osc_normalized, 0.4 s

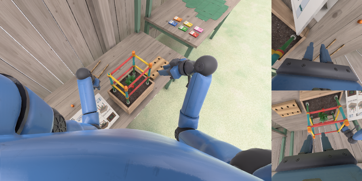R 489 -59 1147, 34 57 -75, -86 52 0, 32. L 432 369 900, 15 2 -99, -11 99 0, 25. Base. Camera 92 12 1667, 43 9 -90, 19 -98 0

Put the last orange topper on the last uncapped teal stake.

[0.000, 0.000, 0.000, 0.000, 0.000, 0.000, 0.31, -0.018, 0.035, -0.015, -0.001, 0.006, 0.014, 0.47, 0.000, 0.000, 0.000]
